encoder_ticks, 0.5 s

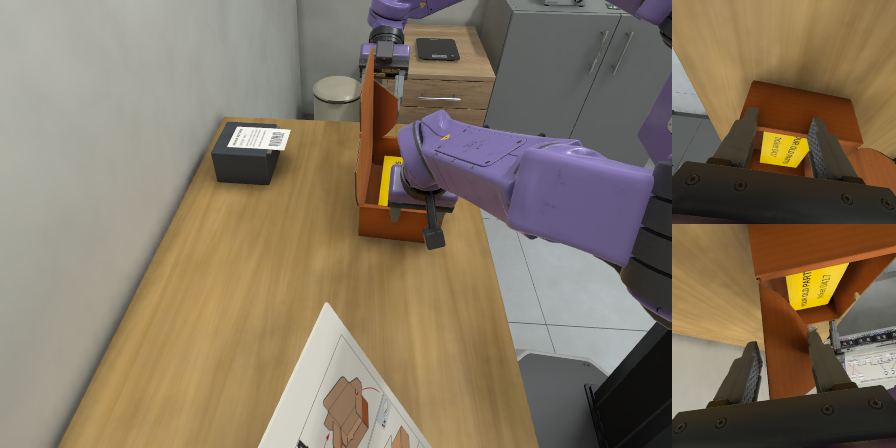R joints 108 55 52 79 5 -78 -74, 554 -234 145, -3 81 -59, -100 -2 2, 51. L joints 108 26 59 102 -52 -47 -16, 471 -16 78, 1 -44 -90, 100 2 0, 55. Torso joints 720. Base. Camera 514 540 566, 12 -72 -69, -99 -16 0
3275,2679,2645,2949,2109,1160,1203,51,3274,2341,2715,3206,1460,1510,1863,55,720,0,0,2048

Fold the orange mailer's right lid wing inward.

3261,2650,2652,2906,2130,1143,1205,5,3274,2336,2711,3204,1456,1512,1867,55,720,0,0,2048
